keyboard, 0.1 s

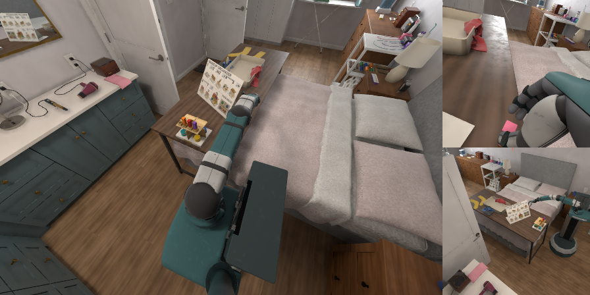R 221 738 907, -28 88 38, 81 0 59, 30, tips 15 24 124, 21 69 126, 5 69 125. Base. Head -70 55. Camera 1648, 0 82 57, 100 0 0

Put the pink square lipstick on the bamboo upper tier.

> a1 f6 x1
